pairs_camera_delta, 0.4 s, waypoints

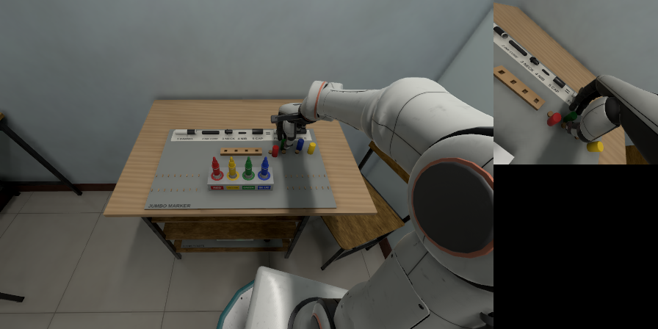R 142 -89 792, -1 63 78, -14 -77 62, 27, tips 22 42 177, 33 90 178, 9 90 178, -14 57 94, -30 56 84. Camera 1435, 0 -63 -78

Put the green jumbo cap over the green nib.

position x=+0 y=+3 z=+5 grip=-1 thumb thumb_x=+0 thumb_y=+0 thumb_z=+0 index index_x=+0 index_y=+0 index_z=+0 middle middle_x=+0 middle_y=+0 middle_z=+0 ring ring_x=+0 ring_y=+0 ring_z=+0 little little_x=+0 little_y=+0 little_z=+0
